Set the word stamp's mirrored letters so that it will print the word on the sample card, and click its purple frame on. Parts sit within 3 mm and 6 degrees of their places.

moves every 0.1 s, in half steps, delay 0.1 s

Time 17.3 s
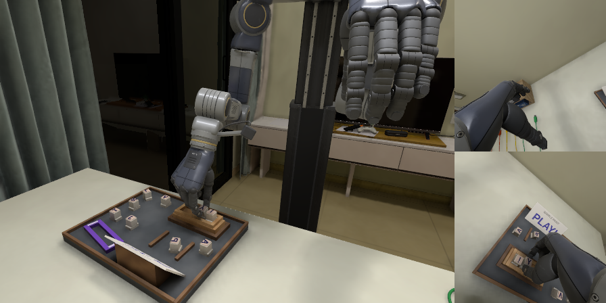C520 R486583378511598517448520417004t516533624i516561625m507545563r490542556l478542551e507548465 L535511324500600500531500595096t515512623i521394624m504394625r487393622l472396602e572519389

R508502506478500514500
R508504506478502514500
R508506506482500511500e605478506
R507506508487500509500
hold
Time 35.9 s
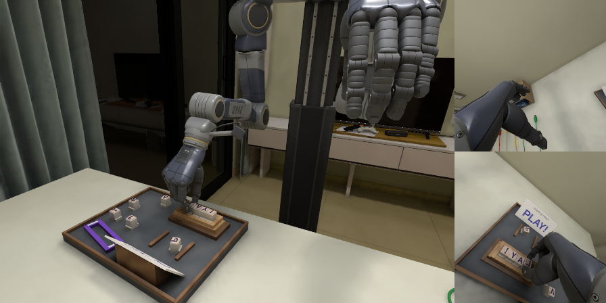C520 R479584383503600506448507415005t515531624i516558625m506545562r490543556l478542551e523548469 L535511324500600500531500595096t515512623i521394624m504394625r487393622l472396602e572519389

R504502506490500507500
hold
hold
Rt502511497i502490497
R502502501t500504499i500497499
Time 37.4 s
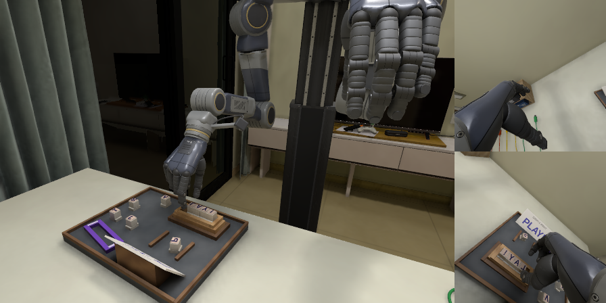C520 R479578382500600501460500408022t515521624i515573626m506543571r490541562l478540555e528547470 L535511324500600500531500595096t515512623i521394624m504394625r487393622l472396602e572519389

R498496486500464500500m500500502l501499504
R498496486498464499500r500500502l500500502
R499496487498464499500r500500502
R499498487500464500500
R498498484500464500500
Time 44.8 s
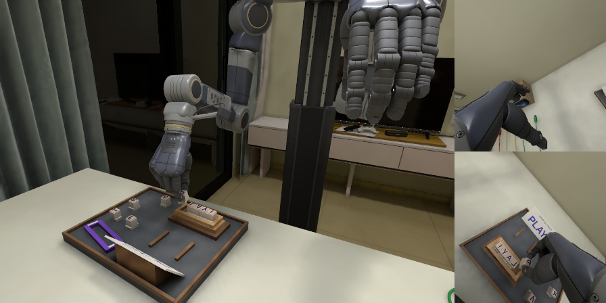C520 R474575382506598520472521406005t515532624i516559626m507545563r490542556l478542551e506548462 L535511324500600500531500595096t515512623i521394624m504394625r487393622l472396602e572519389

R501502518504534500500
R500502515503528499500
R501502512503520499500
hold
hold
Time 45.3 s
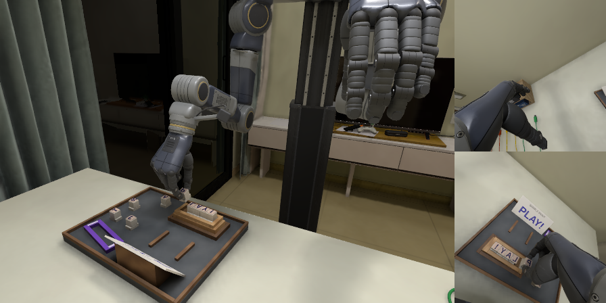C520 R474576386513597521450524417005t515532624i516559626m507545563r490542556l478542551e510548463 L535511324500600500531500595096t515512623i521394624m504394625r487393622l472396602e572519389

hold
R503510499499502502500
R503520499499504502500
R505522498
R506516496
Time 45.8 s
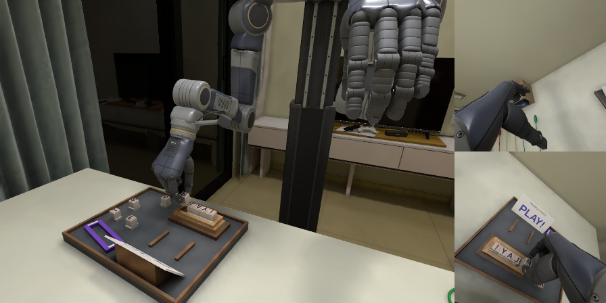C520 R474579386512597520448524418005t515532624i516559626m507545563r490542556l478542551e511548464 L535511324500600500531500595096t515512623i521394624m504394625r487393622l472396602e572519389

R505514498
R503512499497500501500
R502508501492500503500
R503504503486500507500
R504502506482500511500
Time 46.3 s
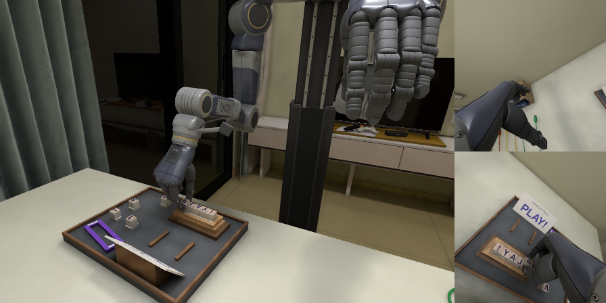C520 R475583385511598517448520417005t515532624i516559626m507545563r490542556l478542551e514549465 L535511324500600500531500595096t515512623i521394624m504394625r487393622l472396602e572519389

R507504510478500514500
R507504510478500514500
R505506509482500510500e565488512
R502504505490502507500
R501500503
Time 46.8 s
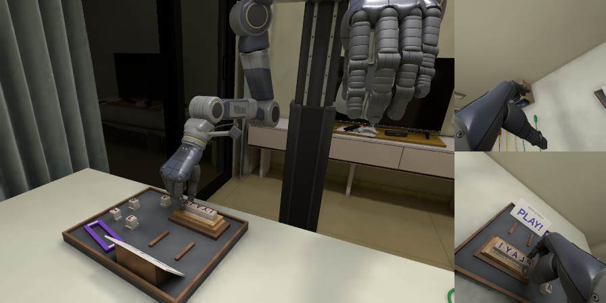C520 R475584386501600500447501415005t515532624i516559626m507545563r490542556l478542551e532546471 L535511324500600500531500595096t515512623i521394624m504394625r487393622l472396602e572519389

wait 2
R501500503t501507498i501493498
Rt500501500i500500501
Rt500498500i500501500
Rt500497500i500502500
R502496501t500496500i499503499
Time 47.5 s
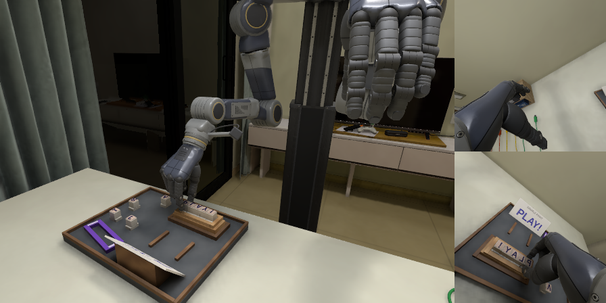C520 R475584386500600499446499416007t515531625i515560626m507545563r490542556l478542551e534546471 L535511324500600500531500595096t515512623i521394624m504394625r487393622l472396602e572519389

R502488501t500493500i499510499m500500502r500499502l500499501
R502476501t500486500i500517499m500500504r500497503l500498505
R496466500t500483500i500519500m500499504r500499506l500499504
R463466485500504500500t500488500m500498508r500499504l501498504
R428470470501508498500m499499507r500499503l501499504
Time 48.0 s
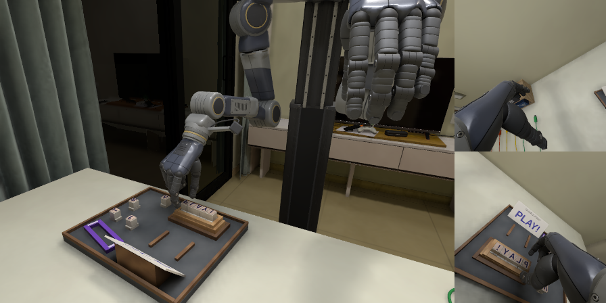C520 R475580386500600499446499416029t515517625i515577625m507545566r490540560l478540554e532546470 L535511324500600500531500595096t515512623i521394624m504394625r487393622l472396602e572519389

R406484464501510498500r500500502l501499504
R401496462500510500500m500501503r500500502
R403506461500512500500r500500502
R407512463500512500500r500500502l500500501
R411524464499510502500
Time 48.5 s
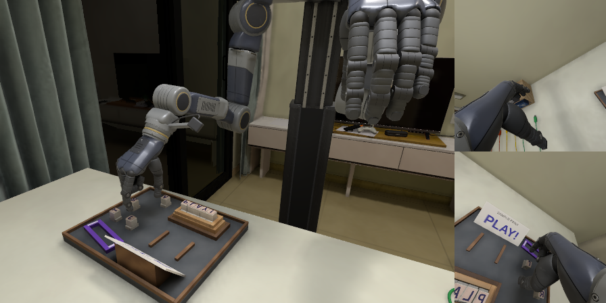C520 R454577377500600500440500420038t515510625i515583626m506544574r490540564l479539559e504548462 L535511324500600500531500595096t515512623i521394624m504394625r487393622l472396602e572519389

R419536466499510502500r500501501
R443542476
R470538489499504502500
R490522498
hold
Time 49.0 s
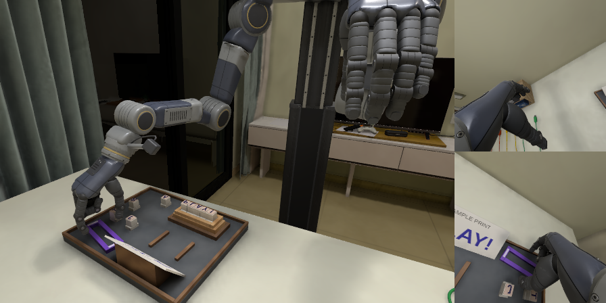C520 R433585369501600501433501426038t515510625i515583626m507544574r490540566l479539559e489543455 L535511324500600500531500595096t515512623i521394624m504394625r487393622l472396602e572519389

hold
R504500502
R502502501t500504500i500496500
R503512499i500495500
R503522499t500504500
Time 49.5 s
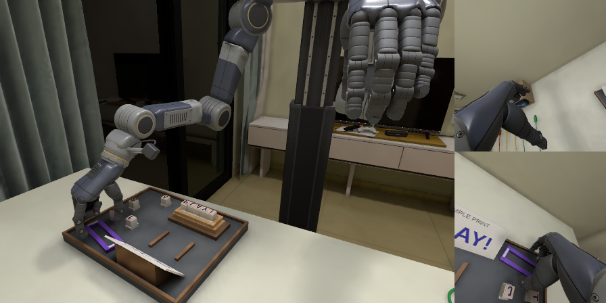C520 R432587368500600500433500426038t515511625i515583626m507544574r490540566l479539559e489543455 L535511324500600500531500595096t515512623i521394624m504394625r487393622l472396602e572519389

R502522501t500504500i500495500
R502516501499500502500t500504500i500495500e495498502
R504508502t500504500i500495500
R503504503t500504500i500495500
Rt500505500i500494500
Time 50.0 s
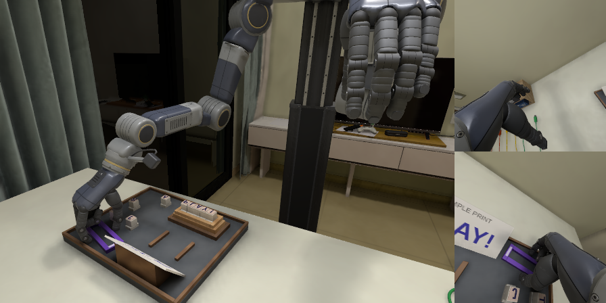C520 R432592368499600500433499426028t515516625i515575626m507544574r490540566l479539559e489543456 L535511324500600500531500595096t515512623i521394624m504394625r487393622l472396602e572519389

Ri500494500
Rt499506500i500493500
Ri500492499
R503502503t500507499i501491499
R503500503t500503499i501496499
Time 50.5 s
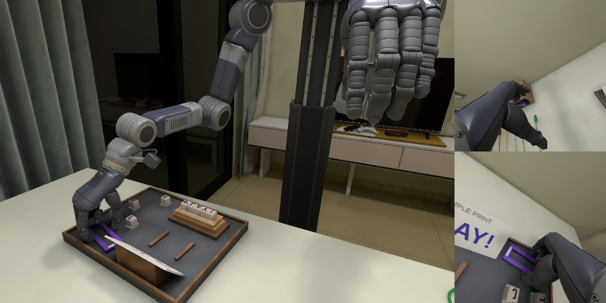C520 R432592368499600500433499426023t515519625i514571626m507544574r490540566l479539559e489543455 L535511324500600500531500595096t515512623i521394624m504394625r487393622l472396602e572519389

R503488503t501512497i502488497m500500499r500500499l500500499
R505472502t501520495i503479494m500500497r500500497l501500498
R514442504503500499500t502527492i504474491l501500497
R528420506503498497500t502526493m500500497r500500497
R548420511506494496500m500500497r500500497l501500497
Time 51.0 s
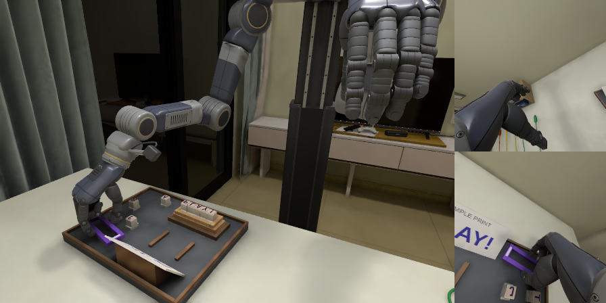C520 R433586368500600501433501426020t515521624i515569626m507544572r490540563l479539558e489543456 L535511324500600500531500595096t515512623i521394624m504394625r487393622l472396602e572519389

R566436514509492495500i503474491m500500497
R578452517511492494500m500500497r500500497l500500498
R586464519514492493500t503526493m500500497r499500497l500500498
R590476519515490491500
R592486519515490491500m500500497r500501498l500501498e508504501
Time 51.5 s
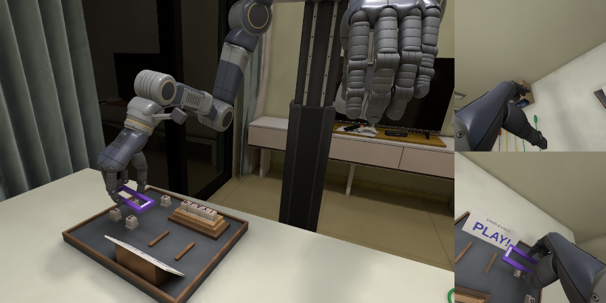C520 R450570372504600509438510422020t515521624i516569626m507544568r491540559l479539554e492544456 L535511324500600500531500595096t515512623i521394624m504394625r487393622l472396602e572519389

R594496520515490491500
R594504520515492491500m500500497
R592518519514490493500m500501498r499501499l500501499
R581532519513492495500
R558536513509494495500
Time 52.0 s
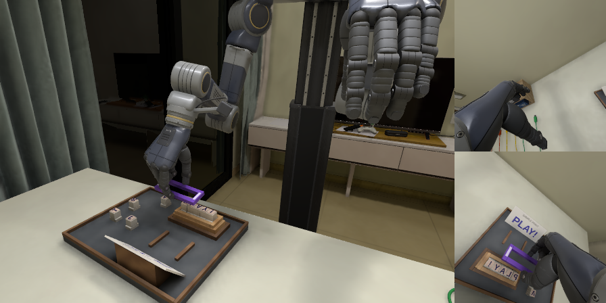C520 R473569377509597521445523420020t515521624i516569626m507544564r491541557l479540552e498546457 L535511324500600500531500595096t515512623i521394624m504394625r487393622l472396602e572519389

R532534508t503526493r500501499l500501499
R512522503503498499500
hold
hold
hold
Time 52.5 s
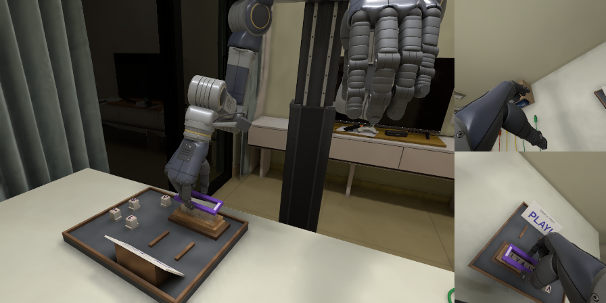C520 R483577380511596528449529419020t515521624i516568626m507545563r490542556l478541551e502547459 L535511324500600500531500595096t515512623i521394624m504394625r487393622l472396602e572519389

R502506501499502502500
R500512500500502504500
R502514501500500504500
R501512503
R499508506498500499500
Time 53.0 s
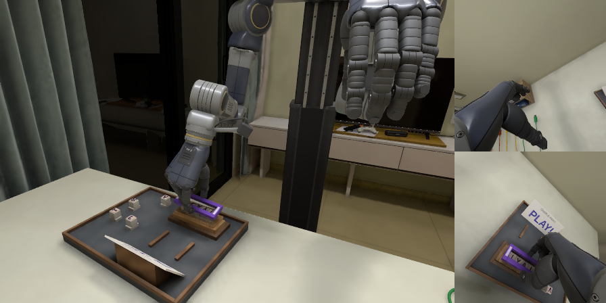C520 R483579379509596528448528420020t515521624i516568626m507545563r490542556l478542551e503548460 L535511324500600500531500595096t515512623i521394624m504394625r487393622l472396602e572519389

R497504507497502497500
R500502509496500494500
R505502509493500497500
R505502509485500504500
R507502508477500512500
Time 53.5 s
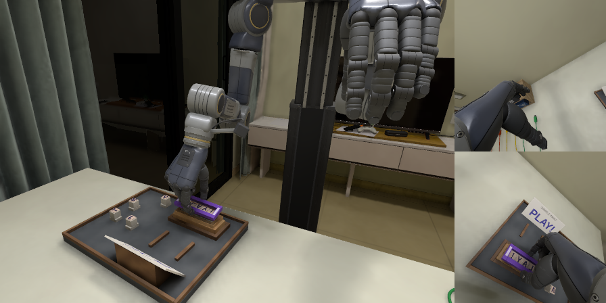C520 R483581381511597523448525418020t516521624i516569626m507545563r490542556l478542551e507548462 L535511324500600500531500595096t515512623i521394624m504394625r487393622l472396602e572519389

R507502508474500515500
R506504507475500517500
R504508506481500513500
R503510503488500508500
R500510500
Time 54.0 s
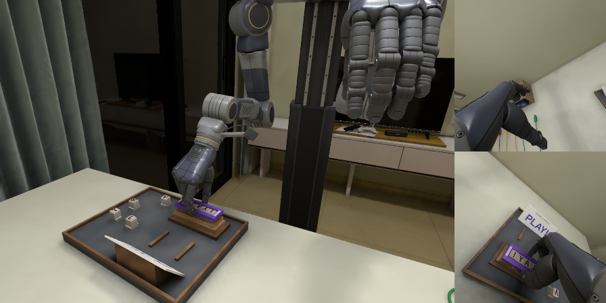C520 R483583381499600503447502415020t516521624i516569626m507545563r490542556l478542551e528547471 L535511324500600500531500595096t515512623i521394624m504394625r487393622l472396602e572519389

R500508500
R502504501
hold
hold
R501500503
hold
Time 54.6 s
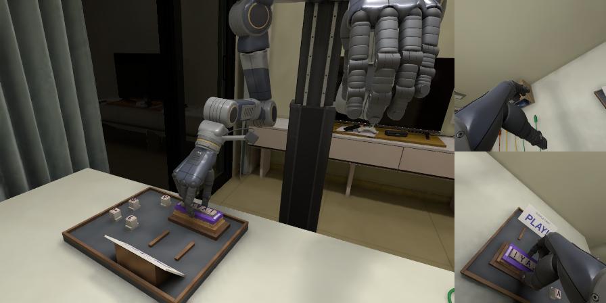C520 R483584381498600501447500416020t516521624i516568625m507545563r490542556l478542551e531547472 L535511324500600500531500595096t515512623i521394624m504394625r487393622l472396602e572519389

Rt502514498i501487497
R501502503t500501500i500499500
Rt500499500i500501500
R502500501t500498500i501503500
R502494501t500497500i500503500
R501488503496498498500
R501486503496496498500t500499500i500503500m500500501r500500501l500500501
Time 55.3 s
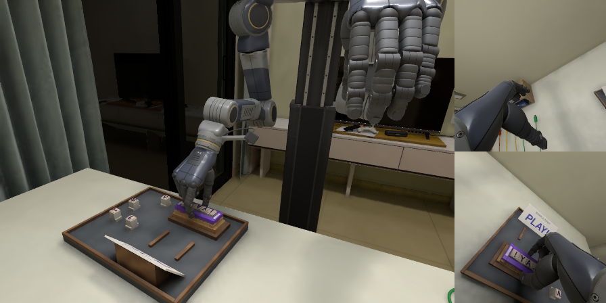C520 R483584381499600502446501416025t516518625i516572626m507545563r490542556l478542551e530547472 L535511324500600500531500595096t515512623i521394624m504394625r487393622l472396602e572519389

Rt500501500i500502500m500499505r500500503l500499504
Rt500502500m500500506r500499504l500499503
R502498501m500500506r500498507l501498505
Rm500500506r500500504l500500503
Rt499506500i499494500m499499505r500499506l501499505
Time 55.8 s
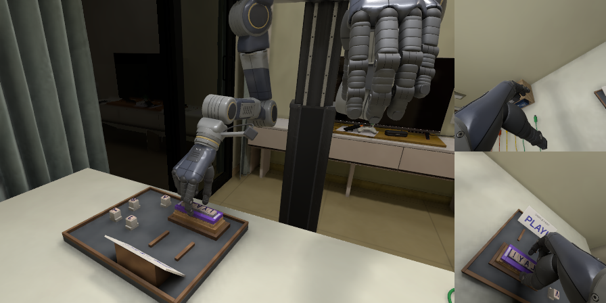C520 R483583381499600500448500415026t516518625i515574626m507545569r490541560l478540555e531547472 L535511324500600500531500595096t515512623i521394624m504394625r487393622l472396602e572519389

R501496503
Rt500505500i500494500
Rt500503499i501495499m500500501
R502502501t501510498i502489498m500500499r500501498l500500499
R502506501t500502500i500499500m500500501r500501500l501500500
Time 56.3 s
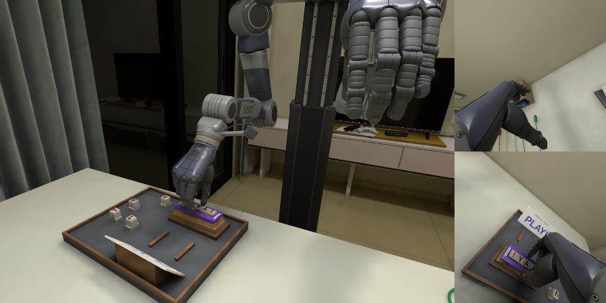C520 R483582381499600500448500415016t515525624i515568626m506543574r490540566l479539559e531547472 L535511324500600500531500595096t515512623i521394624m504394625r487393622l472396602e572519389

R502510501l500500501
R503518503501500498500i499504500m500500501r500500501l500500501
R503524503501500498500t500499500
R501530503i499505501
R501536503t500498501e512498499
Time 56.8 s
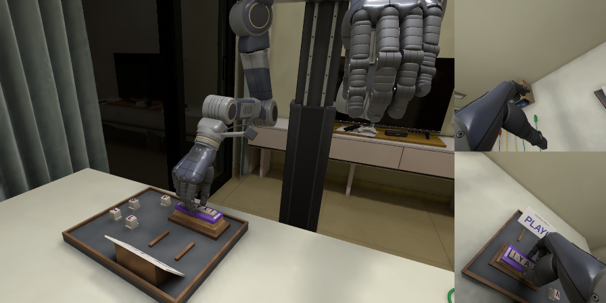C520 R483583381499600499448499415012t515527624i516565624m506543574r490541566l479539560e531546472 L536511324500600500531500595096t515512623i521394624m504394625r487393622l472396602e572519389

R501540503t500502500i499501500l500500499
R503540503t501507499i501497499m500500498r500500498l500500498
Rt501512498i501492498m500500497r500500497l501500497
R501540503t502515497i502488497m500500497
Rt502520495i502483495m500500497r500500497l501501497
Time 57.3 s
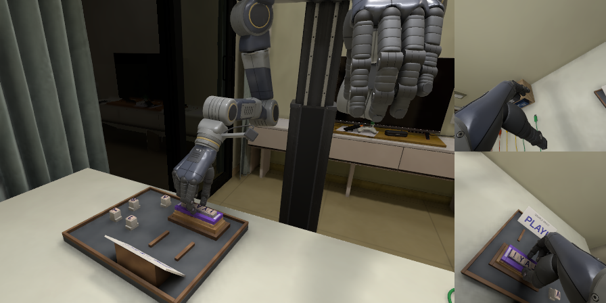C520 R483583381499600499448498415012t515527623i516565624m506544573r490541565l479539558e531546472 L536511325500600500531500595096t515512623i521394624m504394625r487393622l472396602e572519389

Rm500500497r500500497
R501534503t502519495i502484495m500500497l500500498
R500524504m500500497r500500497l500500498
R502516505
R503510503m500500497r500500497l500501498
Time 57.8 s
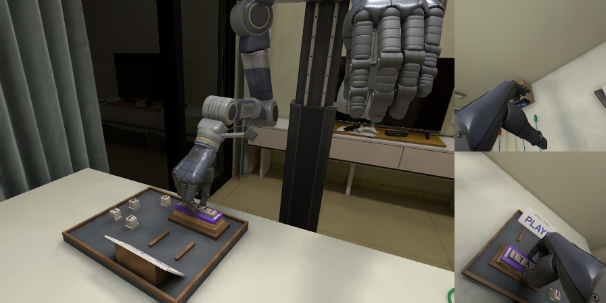C520 R483583381499600499448499415012t514527623i515564624m506544568r490540561l479540555e531547472 L536511324500600500531500595096t515512623i521394624m504394625r487393622l472396602e572519389

R503504503
R502500505m500500497r500501498l500501498
R501498503
R501492503
R501490503i503484495m500501498r499501499l500501499
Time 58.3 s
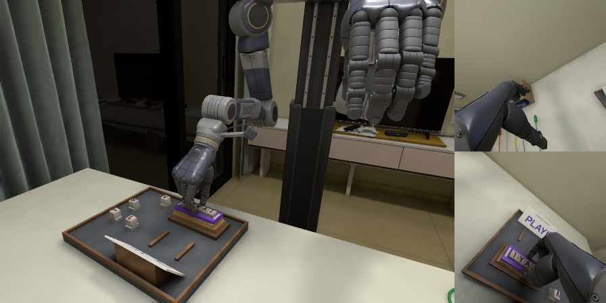C520 R483583381500600500448500415011t515528624i515565624m506544564r491541557l478541552e531547472 L535511324500600500531500595096t515512623i521394624m504394625r487393622l472396602e572519389

hold
hold
Rr500501499
hold
R502500501
R502506501
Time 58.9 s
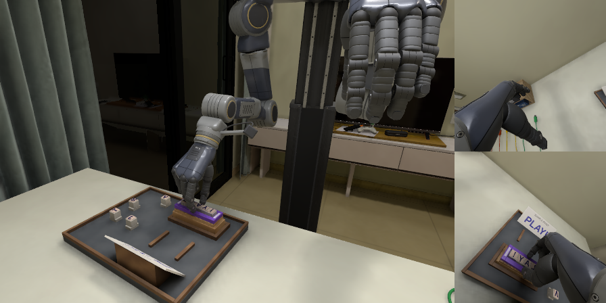C520 R483582381500600500448500415011t515528624i516565625m506545562r490543556l478542551e531547472 L535511324500600500531500595096t515512623i521394624m504394625r487393622l472396602e572519389

R501506503
hold
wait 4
R501502503
hold
hold
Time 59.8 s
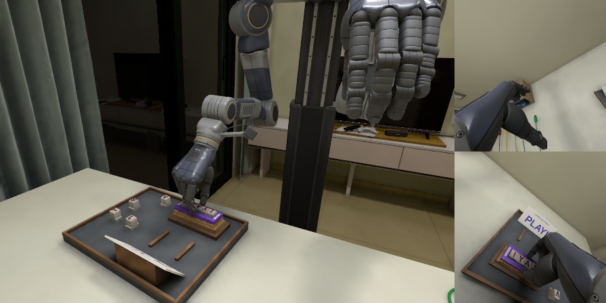C520 R483583381500600500448500415011t515528624i516565625m506545562r490543556l478542551e532546472 L535511324500600500531500595096t515512623i521394624m504394625r487393622l472396602e572519389

Rt501514496i501487496m500500501r500500501l500500501
R501504503t500499500i500501500m500499505r500500503l501498502
R501502503t500482501i499518501m500499509r500498508l501497507
Rt500476501i499524501m500499509r500499506l501498507
R502496501t500474500i499526500r500499503l500499506
R500488500t500488499i500511499m500500504r500500502
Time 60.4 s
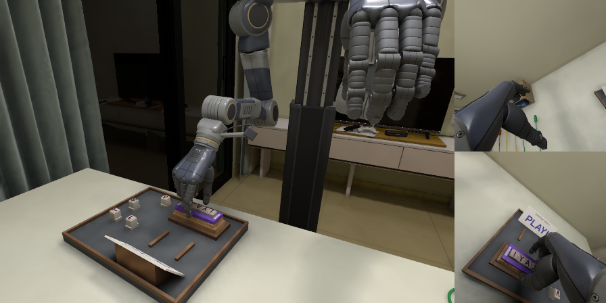C520 R483583382500600500448500415038t515511625i515584626m506543572r490541563l479539558e532546472 L535511324500600500531500595096t515512623i521394624m504394625r487393622l472396602e572519389

R502476501t500497499i500502499r500500502
R500464504t500501500
R492444514i500499500r500500502
R480430526r500499501
R468428536r500499501
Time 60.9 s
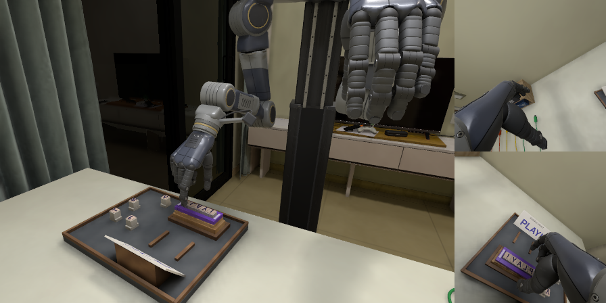C520 R482573383500600500448500415047t515504624i515589625m506543574r490541565l478539559e529547471 L535511324500600500531500595096t515512623i521394624m504394625r487393622l472396602e572519389

R463434543
R460438546
R460442546
R470452537
R483466523
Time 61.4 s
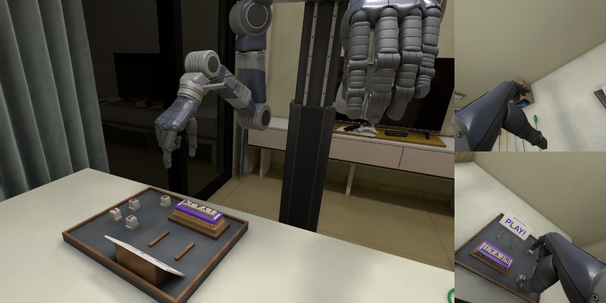C520 R472557393500600500448500415047t515504624i515589625m506543574r490540566l478539559e524548468 L535511324500600500531500595096t515512623i521394624m504394625r487393622l472396602e572519389

R492482512
hold
R502498501
hold
hold
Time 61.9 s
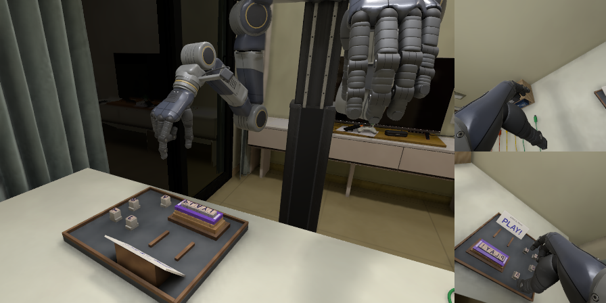C520 R470553396500600500448500415047t515504624i515589625m506543574r490540566l478539559e521548467 L535511324500600500531500595096t515512623i521394624m504394625r487393622l472396602e572519389

hold
hold
hold
hold
hold
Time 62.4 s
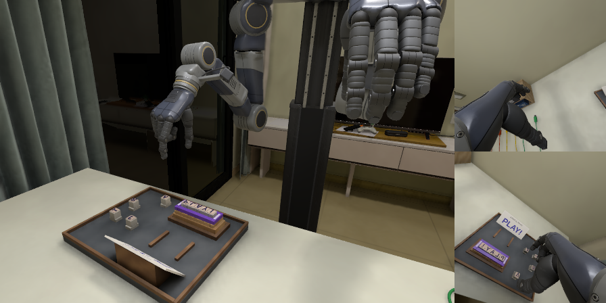C520 R470553396500600500448500415047t515504624i515589625m506543574r490540566l478539559e520548467 L535511324500600500531500595096t515512623i521394624m504394625r487393622l472396602e572519389

done
